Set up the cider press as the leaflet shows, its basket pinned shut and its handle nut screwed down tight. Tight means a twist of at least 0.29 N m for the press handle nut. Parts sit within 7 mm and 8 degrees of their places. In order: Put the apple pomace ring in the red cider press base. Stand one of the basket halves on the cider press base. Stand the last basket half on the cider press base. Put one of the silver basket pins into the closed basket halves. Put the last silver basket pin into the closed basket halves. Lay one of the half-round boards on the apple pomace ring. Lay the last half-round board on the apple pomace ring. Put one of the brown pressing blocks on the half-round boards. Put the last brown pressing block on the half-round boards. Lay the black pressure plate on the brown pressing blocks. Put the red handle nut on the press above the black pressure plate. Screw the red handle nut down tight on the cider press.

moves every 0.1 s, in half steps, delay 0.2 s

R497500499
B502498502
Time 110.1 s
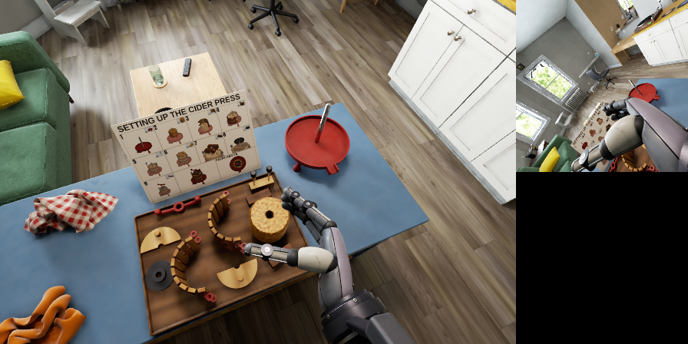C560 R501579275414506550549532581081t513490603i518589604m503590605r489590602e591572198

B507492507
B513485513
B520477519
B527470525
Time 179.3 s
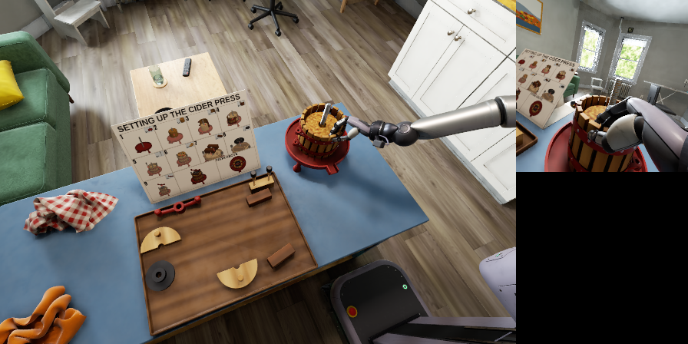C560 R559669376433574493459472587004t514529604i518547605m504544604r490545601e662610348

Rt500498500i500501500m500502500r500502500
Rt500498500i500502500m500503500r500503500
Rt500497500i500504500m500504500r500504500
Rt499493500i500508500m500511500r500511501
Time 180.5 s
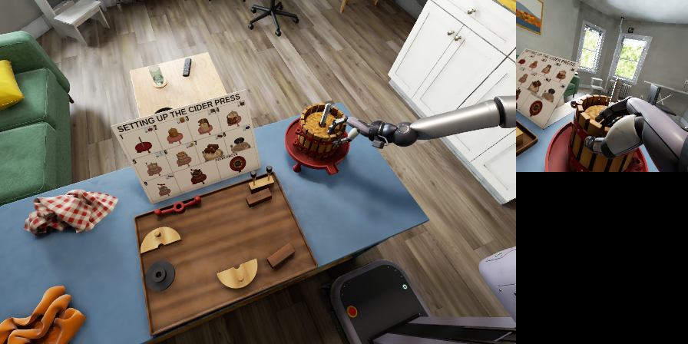C560 R558670376434574493459472586026t513520604i517559605m504558605r489567602e662610348

R499486498r501494500
R499472498r501492500
R499454498r501493500
R501446497r500496500
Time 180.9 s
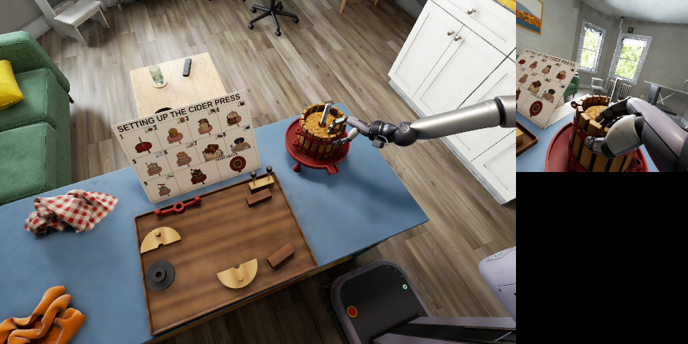C560 R558668376433574492459472587026t513520604i517559605m504558605r489563602e662609348

R501450497
R501460497
R498476497e502488496
Re502496499
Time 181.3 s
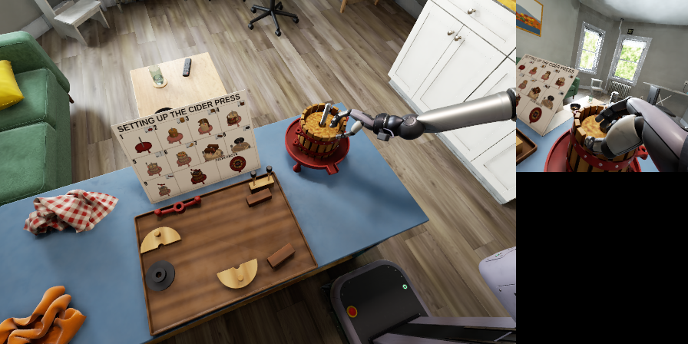C560 R558660376433574493459472587026t513520604i517559605m504558605r489559602e663602346

R499494498
hold
hold
hold
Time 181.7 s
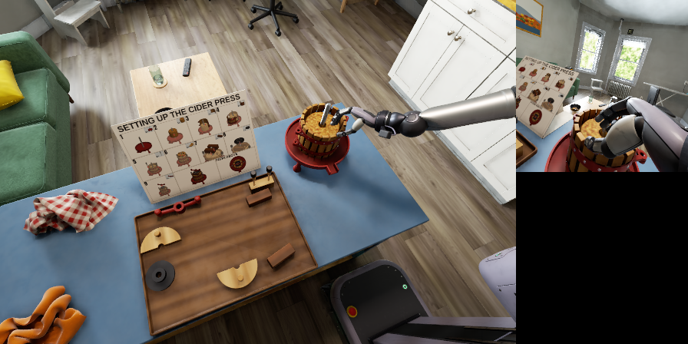C560 R558659376434574492459472586026t513520604i517559605m504558605r489559602e663601345

Ri500501501
Rt499493501i499509502m500494497r500495498
Rt500482501i498519501m500484483r501482487
Rt500476500i496523499m501479467r502477472
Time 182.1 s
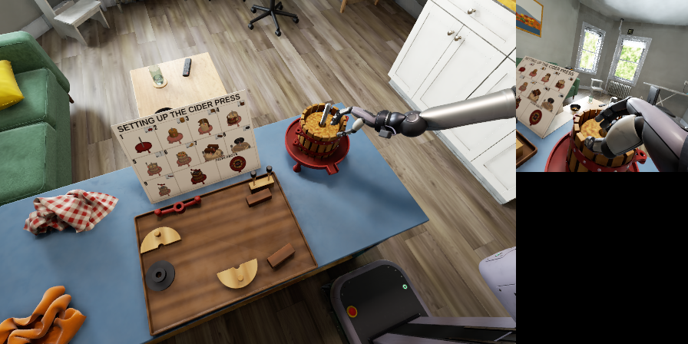C560 R558659376434574492459472586031t512516605i517564607m504554602r489556601e663601345

Rt500478498i496520497m502487465r502481461
Rt500485497i497512497m501496479r501493470
Rt500492498m500499492r501499485
Rm500500496r500499494
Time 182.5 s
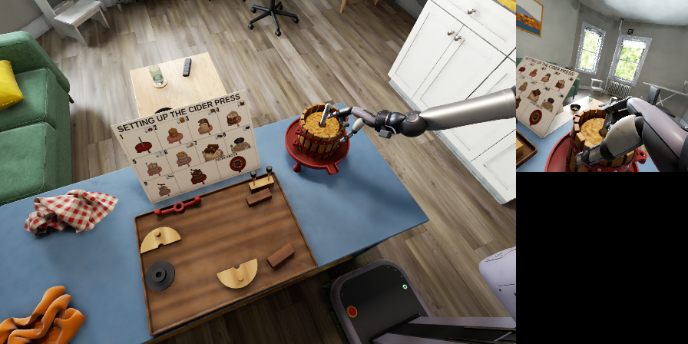C560 R558659376434574492459472587058t512491603i513588604m505537566r491534560e663601345

Ri500501500m500500497r500500496
hold
hold
R499496498t500502501i500499501
